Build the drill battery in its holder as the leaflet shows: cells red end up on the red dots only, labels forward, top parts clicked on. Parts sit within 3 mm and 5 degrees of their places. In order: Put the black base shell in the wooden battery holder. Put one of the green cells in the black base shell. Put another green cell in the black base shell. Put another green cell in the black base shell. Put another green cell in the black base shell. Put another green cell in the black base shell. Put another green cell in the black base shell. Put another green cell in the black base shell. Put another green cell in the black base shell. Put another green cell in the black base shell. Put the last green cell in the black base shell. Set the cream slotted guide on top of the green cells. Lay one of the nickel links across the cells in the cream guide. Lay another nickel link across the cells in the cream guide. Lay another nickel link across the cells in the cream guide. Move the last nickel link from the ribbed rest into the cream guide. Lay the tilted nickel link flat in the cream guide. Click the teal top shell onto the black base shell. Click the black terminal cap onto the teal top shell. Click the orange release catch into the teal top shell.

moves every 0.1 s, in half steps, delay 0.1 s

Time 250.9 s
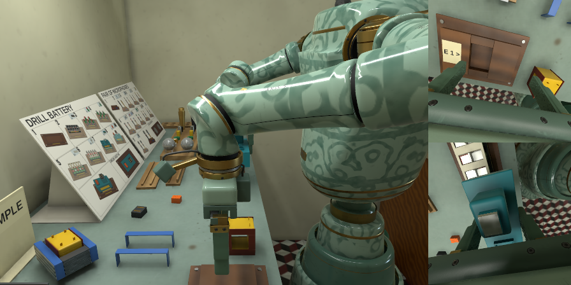C517 R514576466501600500600499496058e514534539 L501579357500600500503500600110e560507319

R492508521
R499500506500500500500
hold
R500500500
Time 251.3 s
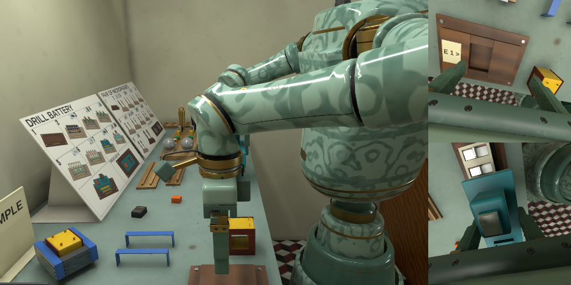C517 R513578470500600500600500497058e515535541 L501579357500600500503500600110e560507319

R498500504
R495500520
R492500536
R489502548
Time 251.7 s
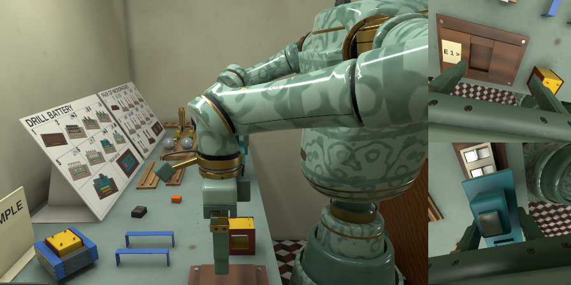C517 R512578473500600500600500496058e517535545 L501579357500600500503500600110e560507319

R488506549
R490518535e527520528
R495530520501502498500
R498530510
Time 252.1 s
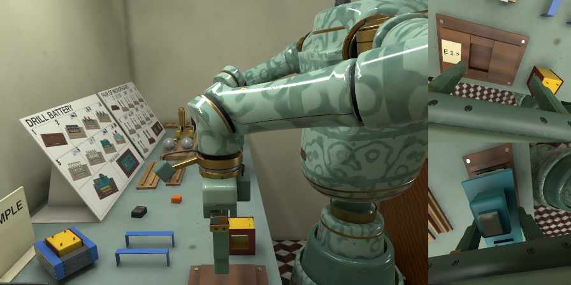C517 R509580481500600500600500497058e522537551 L501579357500600500503500600110e560507319

R500526504
R500520500
R500512500
R502504501
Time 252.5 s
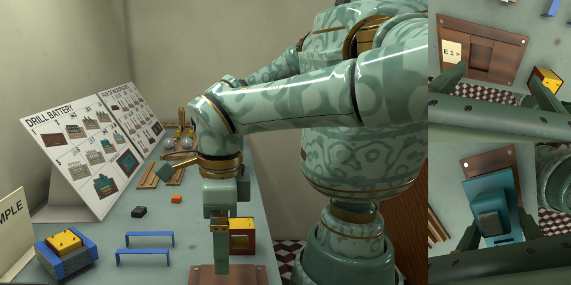C517 R509586483501600500600499496058e525541552 L501579357500600500503500600110e560507319

hold
hold
R500500500
hold
R501506498
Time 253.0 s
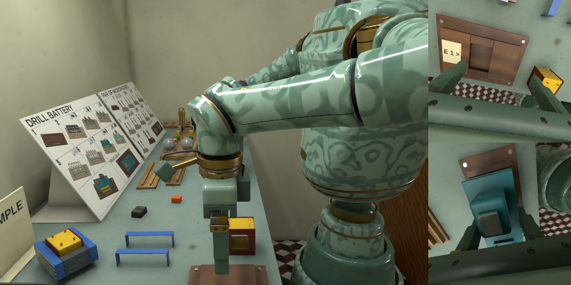C517 R509587483501600500600499496058e525542552 L501579357500600500503500600110e560507319

R501514498
R502518501502498501500
R502516501
R502518501500500500500
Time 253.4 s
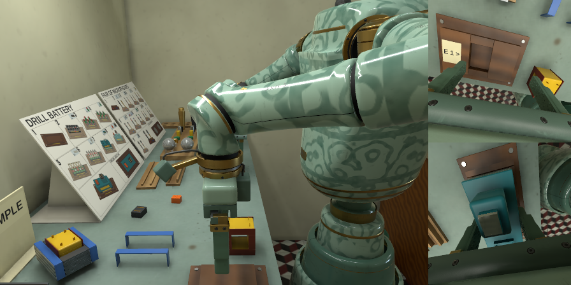C517 R509589482500600501600500496058e526543552 L501578357500600500503500600110e560507319

R502522501
R502522501
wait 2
R502508501
R502496501
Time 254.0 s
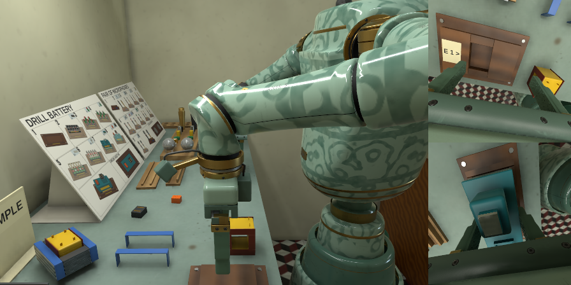C517 R509589482499600500600501496058e526544552 L501579357500600500503500600110e560507319

R502494501
hold
hold
hold
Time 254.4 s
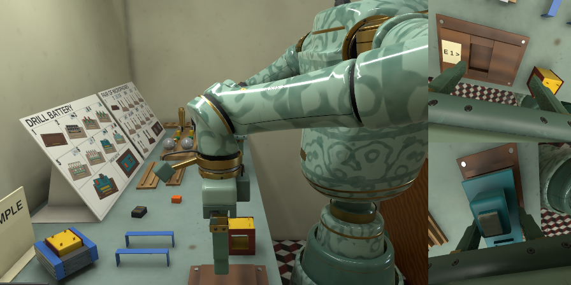C517 R509589482500600500600500496058e526544552 L501579357500600500503500600110e560507319

R501498498
R501500498500500500515
hold
R502502501
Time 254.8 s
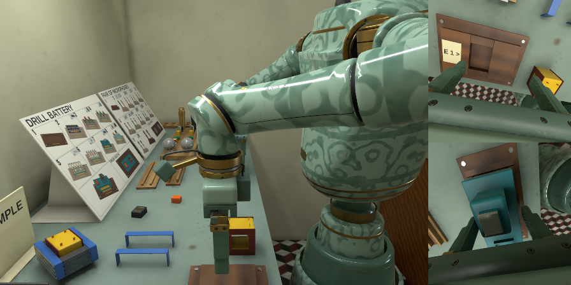C517 R509589482500600500600500496073e526544552 L501579357500600500503500600110e560507319

hold
R502496501 L499500502500502500460
R500476500 L492500512500508500460
R500456500 L483498523500514500460
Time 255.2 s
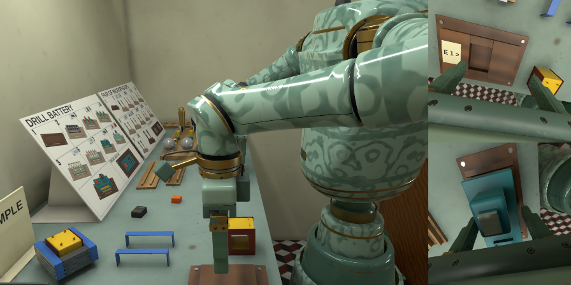C517 R509588482500600500600500496073e526543552 L500579358500600500504500600092e560507319

R499442502 L475498535500524500463
R499434502 L468500545500532500500
R496434505e477452502 L464500549500534500500
R487436509 L462498548500534500500
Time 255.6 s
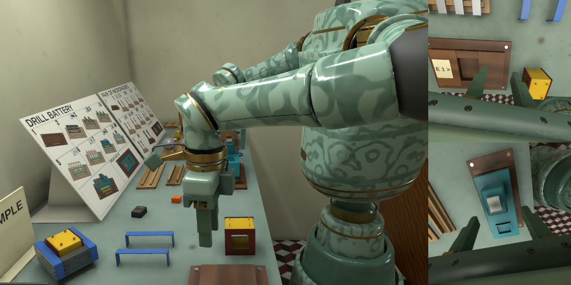C517 R509575483500600500600500496073e521534553 L494579366500600500524500597040e551508322

R468434525 L464498549500534500500
R450432540 L463498551502534501500
R441432550 L463500551502534501500
R439430549 L464500549499534502500
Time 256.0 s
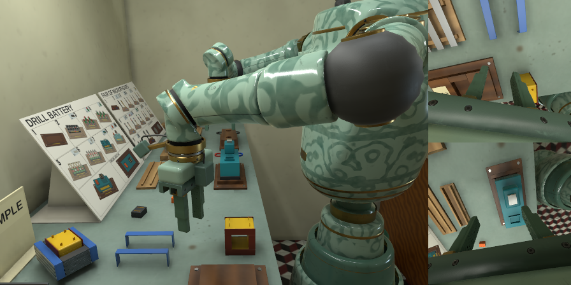C517 R499559491500600500600500496073e519520558 L485579379501600500552500586040e536510330

R439430549 L464498549499534502500
R439430549 L464498549502534501500
R441432550 L463500551502536501500
R441432550 L463500551500536500500
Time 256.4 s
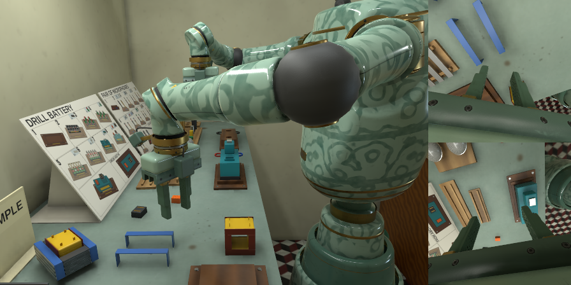C517 R485543502500600500600500496073e519509562 L476579390500600500573500569040e526512338

R440432547 L464498549499534502500
R443434546 L464498549501534503500
R453444538 L464500549502534501500
R465458528 L464500549500534500500
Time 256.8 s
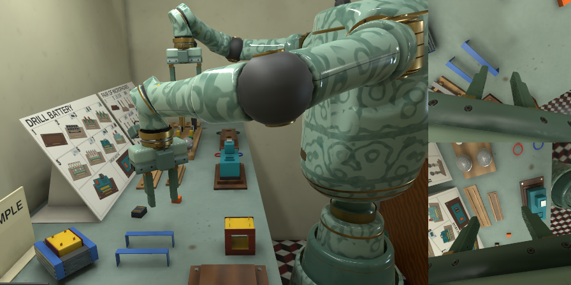C517 R474530511500600500600500496073e519501561 L469579399500600500587500550040e519513346

R482478516 L464500549499534502500
L464498549501534503500
L464498549502534501500
L461498550500534500500
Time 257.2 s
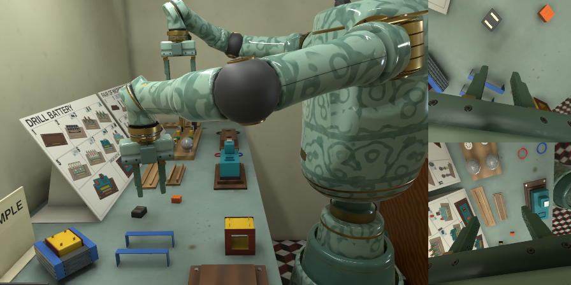C517 R470526513500600500600500496073e518498560 L460579410501600500597499525040e511516357

R500500500 L461500550499534502500
L464500549501534503500
L466504544501534503500
L471512537501534503500
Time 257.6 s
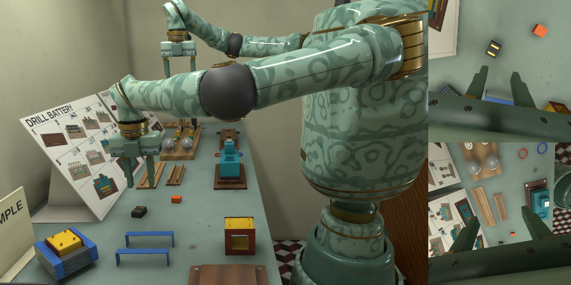C517 R470526513500600500600500496073e518498560 L452579421501600500600499498040e506517371

L482526525501532503500
L491540509499528502500
L499542502499518502500
L500534500
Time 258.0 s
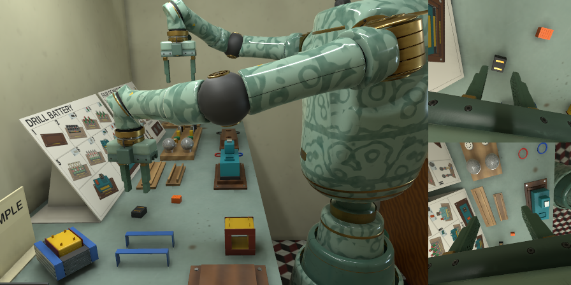C517 R470526513500600500600500496073e518498560 L448586426501600500597499476040e504522381

L501524498
L501514498
L501508498
L502502501
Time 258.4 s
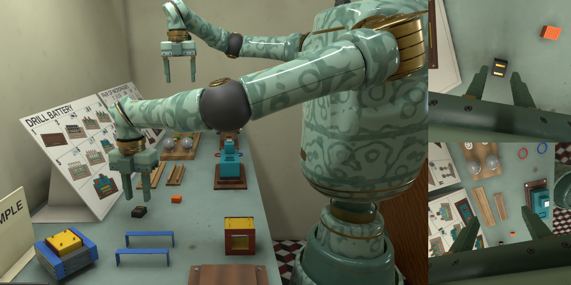C517 R470526513500600500600500496073e518498560 L448591426500600500597500475040e505525382

hold
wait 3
L501498498
hold
L501498498
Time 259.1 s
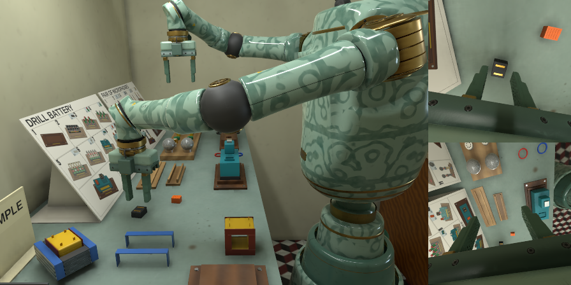C517 R470526513500600500600500496073e518498560 L448591426500600500597500475040e505525382

hold
hold
L500516496500502500500
L500532491
L501534494e503510504
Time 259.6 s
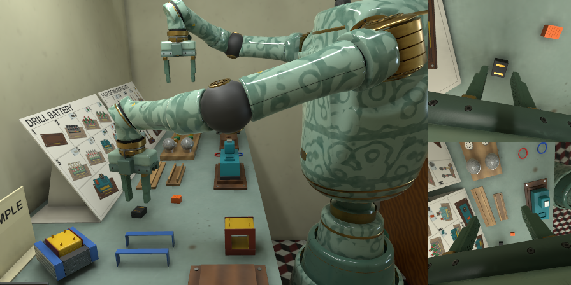C517 R470526513500600500600500496073e518498560 L448593425500600500597500474040e505527382

L501526498
L500518500
L501512498
hold
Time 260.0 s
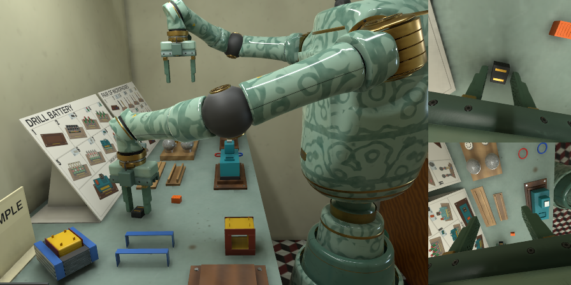C517 R470526513500600500600500496073e518498560 L448598424500600500597500474040e506528383

hold
L500498500500500500460
hold
hold
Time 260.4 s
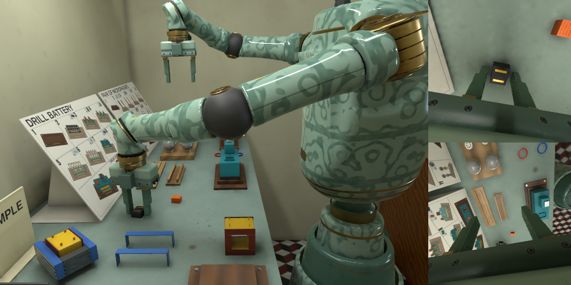C517 R470526513500600500600500496073e518498560 L448599424500600500597500474034e506528383

hold
L502496501
L502478501
L501458498
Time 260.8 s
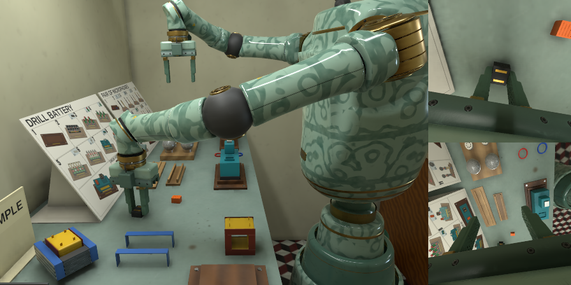C517 R470526513500600500600500496073e518498560 L448599424500600500597500474026e506528383

L501436498500498500500
L505422504500496500500
L519418520500494500500
L537426539501494498500
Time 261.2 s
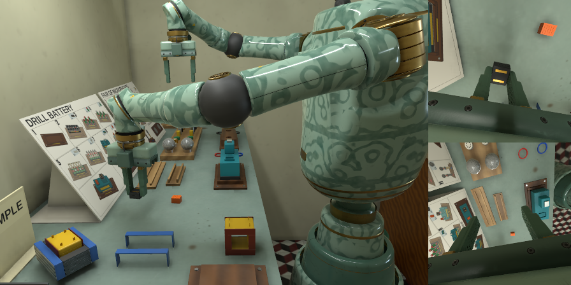C517 R470526513500600500600500496073e518498560 L449584425499600500597501476026e505522379

L555450557499494497500
L568472572499494497500
L572482576501494498500
L572486576501494498500
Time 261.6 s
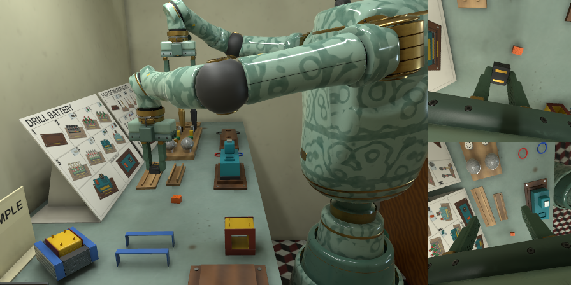C517 R470526513500600500600500496073e518498560 L461574438499600500598501481026e503516379

L574486577501494498500
L574486577500494500500
L573486579500494500500
L572484576501494498500
